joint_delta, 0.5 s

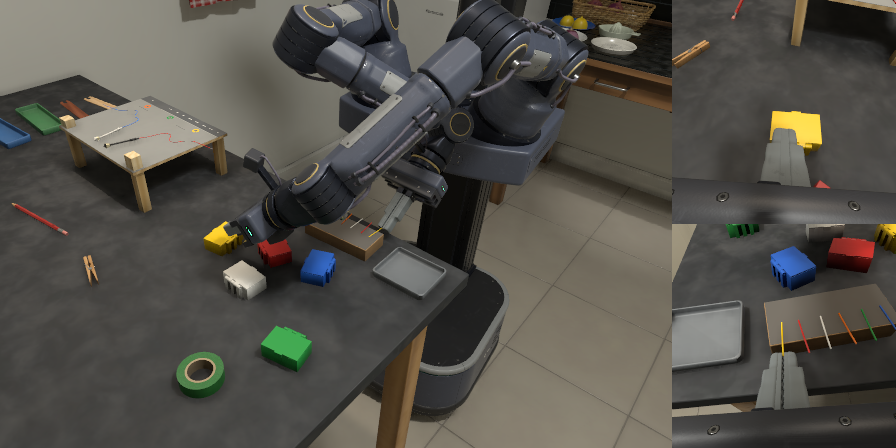R joints -14 86 42 112 49 -99 138, 420 74 28, 79 -11 -61, -14 -99 0, 0. L joints -9 74 2 57 42 48 74, 626 -110 63, 5 -80 -60, -100 -6 0, 0. Torso joints 496. Camera 1122 426 603, -67 -44 -59, -57 82 2

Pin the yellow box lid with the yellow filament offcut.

R528478534502541543457499 L500500500500500500500501
